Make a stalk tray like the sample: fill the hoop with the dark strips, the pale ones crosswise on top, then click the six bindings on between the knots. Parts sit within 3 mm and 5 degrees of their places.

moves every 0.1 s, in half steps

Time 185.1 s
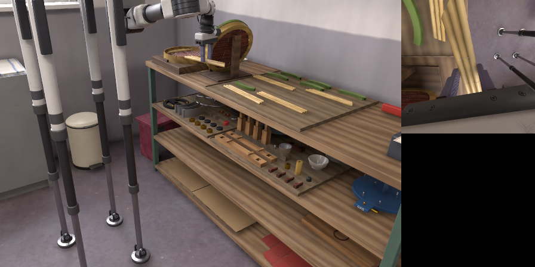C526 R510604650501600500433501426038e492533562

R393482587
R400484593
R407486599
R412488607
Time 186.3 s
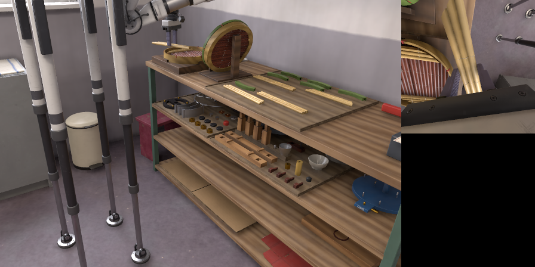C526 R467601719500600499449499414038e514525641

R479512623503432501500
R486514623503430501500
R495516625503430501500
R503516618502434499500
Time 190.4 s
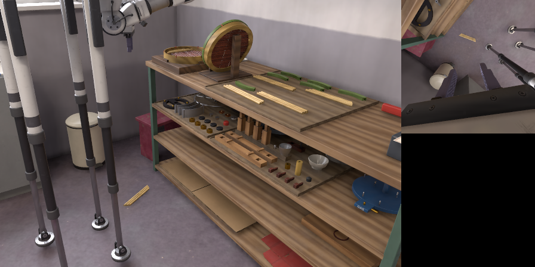C526 R413606705499600500507500400050e485529657

B450512500
R501500502 B461509500
B476506500
hold
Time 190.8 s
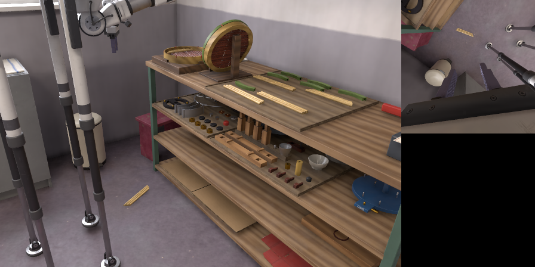C526 R394606697500600500507500400050e469529651

hold
hold
hold
hold
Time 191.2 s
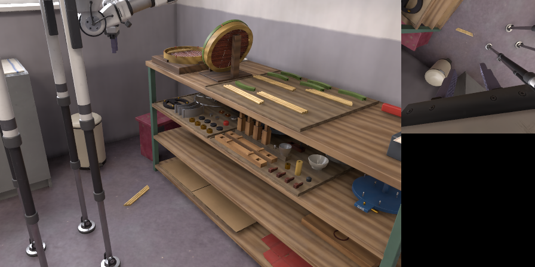C526 R394606697499600500507500400050e469529651

hold
hold
hold
hold
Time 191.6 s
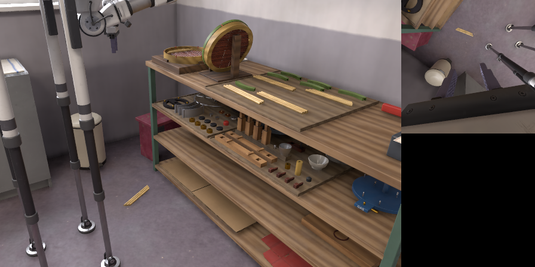C526 R394606697499600500507500400050e469529651

hold
R500506500
R500512500e500512500
R500520500e500522500
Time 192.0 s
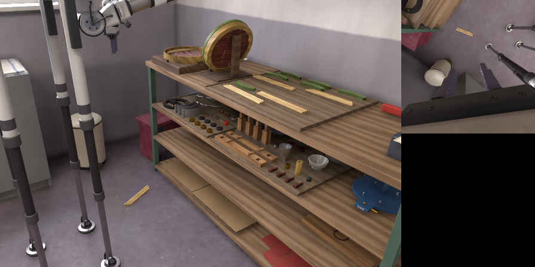C526 R394607697499600500507500400050e469530651

R500528500e499530498
R500534500e500536500
R500542500e500542500
R500548500e500546500
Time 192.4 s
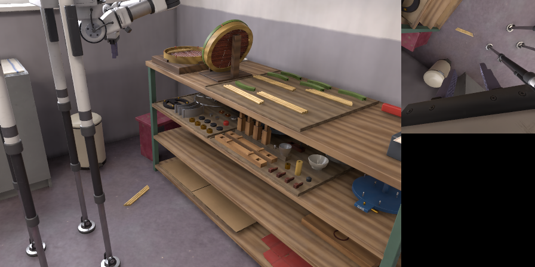C526 R394613697499600500507500400050e469537651

R500556500e501550502
R500554500e501548502
R500548500e501544502
R500540500e500540500
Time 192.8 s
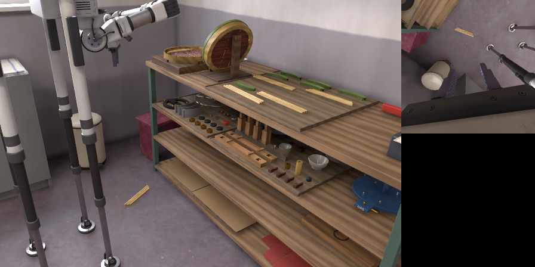C526 R394624697499600500507500400050e469547651

R500538500e500540500
R500538500e499540498
R500544500e500544500
R500544500e500544500
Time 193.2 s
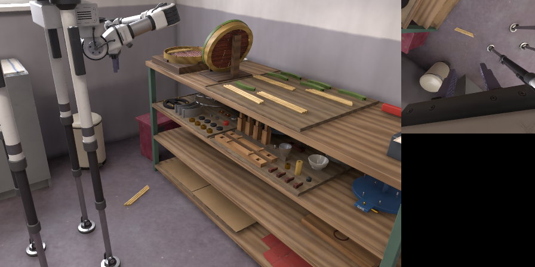C526 R394632697499600500507500400050e469555651

R500542500e500542500
R500540500e500540500
R500540500e500540500
R500542500e500542500
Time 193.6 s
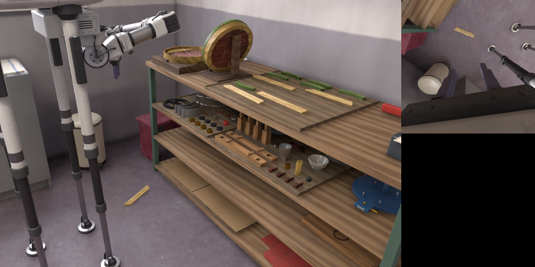C526 R394641697499600500507500400050e469563651

R500542500e500542500
R500542500e500542500
R500542500e500542500
R500542500e500542500
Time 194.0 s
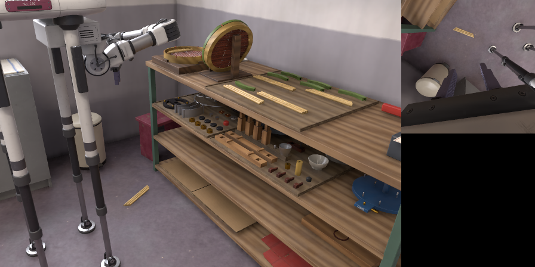C526 R394650697499600500507500400050e469572651

R500542500e500540500
R500540500e500540500
R500538500e500540500
R500538500e500540500
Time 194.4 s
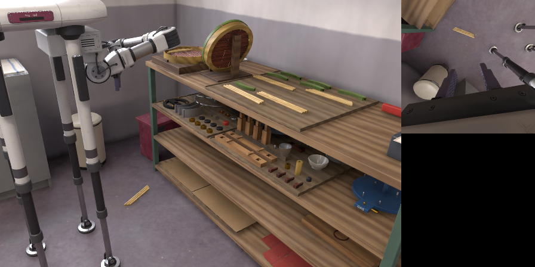C526 R394659697499600500507500400050e469580651

R500540500e500540500
R500540500e500540500
R500540500e500540500
R500540500e500540500
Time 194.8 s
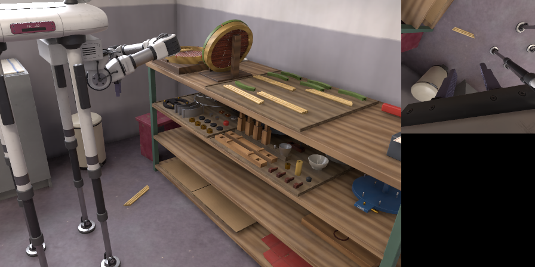C526 R394667697499600500507500400050e469588651

R500540500e499540498
R500544500e500544500
R500544500e500544500
R500544500e500544500
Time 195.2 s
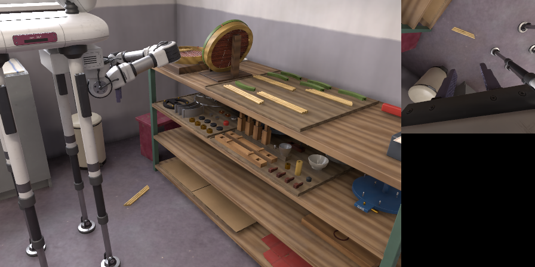C526 R394675697499600500507500400050e469597651

R500542500e500544500
R500540500e500542500
R500540500e500540500
R500542500e500540500
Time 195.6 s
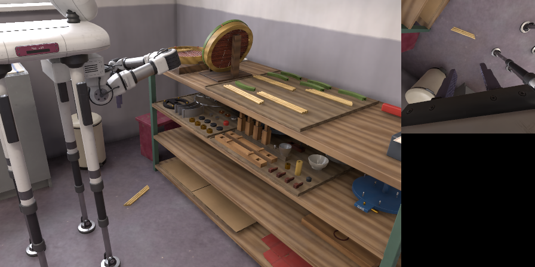C526 R394684697499600500507500400050e469605651

R500542500e500540500
R500540500e500540500
R500538500e499540498
R500534500e499540498
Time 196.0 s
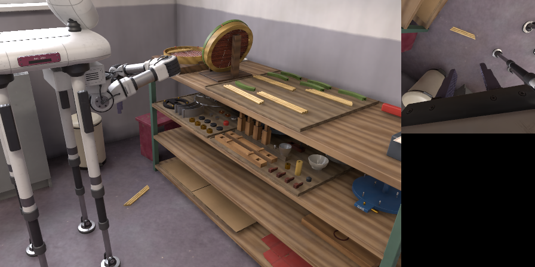C526 R394692697499600500507500400050e469614651

R500526500e500534496
R500518500e499522498
R500512500e500512500
hold
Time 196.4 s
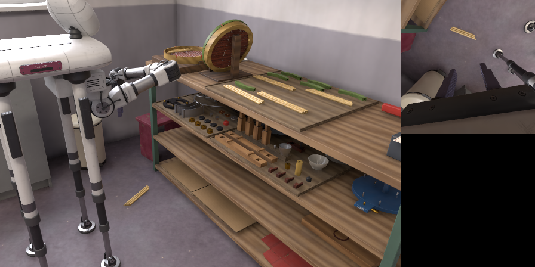C526 R394696697499600500507500400050e469619651

hold
hold
R505520502
R510546504499498498500
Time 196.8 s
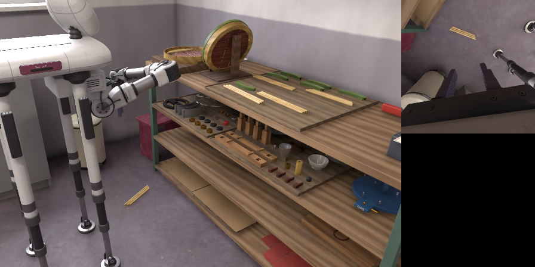C526 R394696697499600500507500400050e469619651

R516580508499492498500
R521604513500486500500
R523620514501476502500
R522626512502468499500
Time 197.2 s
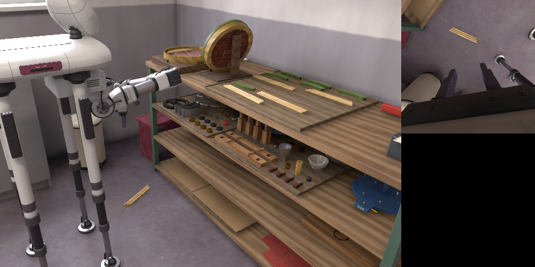C526 R398714699500600499514499401050e470629654

R522628512502464499500
R521630513502464499500
R520630511501462502500
R517630510500462500500
